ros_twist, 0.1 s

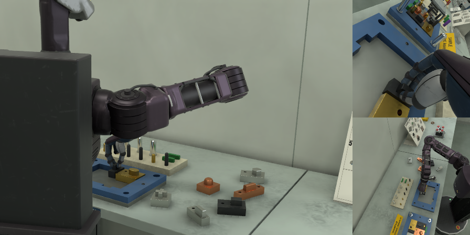R 371 -55 875, 1 1 -100, 42 91 1, 7, tips 12 26 104, 20 45 105, 5 46 105, -8 35 47, -18 35 42. Base. Camera -949 -392 1371, 96 11 -25, 13 -99 3

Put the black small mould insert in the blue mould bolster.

twist: {linear: {x: 0.003, y: -0.010, z: -0.016}, angular: {x: 0.00, y: 0.00, z: 0.00}}
gripper: {position: 0.000}
thumb: {thumb_x: 0.000, thumb_y: 0.000, thumb_z: 0.000}
index: {index_x: 0.000, index_y: 0.000, index_z: 0.000}
middle: {middle_x: 0.000, middle_y: 0.000, middle_z: 0.000}
ring: {ring_x: 0.000, ring_y: 0.000, ring_z: 0.000}
little: {little_x: 0.000, little_y: 0.000, little_z: 0.000}
cmd_vel: {linear: {x: 0.000, y: 0.000}, angular: {z: 0.00}}
